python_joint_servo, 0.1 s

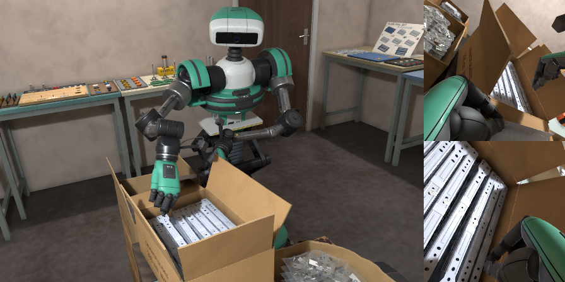R joints 68 52 -31 66 39 -84 -2, 606 -539 940, -22 -29 -93, 97 -17 -17, 0, tips 15 41 124, 16 52 126, 6 44 64, -10 42 57, -22 42 52. L joints 57 -11 -82 81 -18 -47 154, 447 -361 923, 15 -97 -21, -98 -18 11, 0, tips 16 -43 124, 17 -52 126, 7 -45 63, -10 -43 56, -22 -42 51. Torso joints 212. Base. Camera 1391 -742 1483, -83 38 -40, 44 90 -5
right.servo_j([1.178, 0.914, -0.547, 1.159, 0.675, -1.461, -0.029])
right.gripper.move(0.000)
right.move_thumb(0.015, 0.041, 0.124)
right.move_index(0.016, 0.052, 0.126)
right.move_middle(0.006, 0.044, 0.064)
right.move_ring(-0.010, 0.042, 0.057)
right.move_little(-0.022, 0.042, 0.052)
left.servo_j([0.991, -0.190, -1.425, 1.413, -0.314, -0.821, 2.688])
left.gripper.move(0.000)
left.move_thumb(0.016, -0.043, 0.124)
left.move_index(0.017, -0.052, 0.126)
left.move_middle(0.007, -0.045, 0.063)
left.move_ring(-0.010, -0.043, 0.056)
left.move_little(-0.022, -0.042, 0.051)
torso.move(0.212)
base.move(0.000, 0.000, 0.000)

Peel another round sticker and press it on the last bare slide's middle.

right.servo_j([1.308, 0.784, -0.654, 0.926, 0.499, -1.379, -0.077])
right.move_thumb(0.016, 0.048, 0.121)
right.move_index(0.018, 0.044, 0.123)
right.move_middle(0.006, 0.045, 0.064)
right.move_little(-0.021, 0.041, 0.052)
left.servo_j([0.991, -0.189, -1.425, 1.415, -0.314, -0.822, 2.688])
left.move_thumb(0.019, -0.068, 0.113)
left.move_index(0.022, -0.026, 0.112)
left.move_ring(-0.011, -0.042, 0.056)
left.move_little(-0.021, -0.042, 0.051)
